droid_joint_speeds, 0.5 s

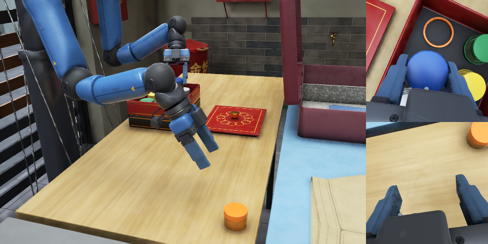R joints 17 16 91 10 -77 -17, 626 -342 104, 52 1 -85, 1 -100 -1, 78. L joints 0 -9 129 32 -108 -62, 383 103 146, 13 -51 -85, -97 -24 0, 52. Torso joints 711. Base. Camera 835 -1091 526, -31 86 -39, 94 33 -4

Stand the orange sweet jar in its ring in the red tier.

[0.15, 0.44, -0.77, -0.19, 0.37, 0.35, 0.17, 0.00, 0.00, 0.00, 0.00, 0.00, 0.00, 0.56, 0.000, 0.000, 0.000, 0.000]
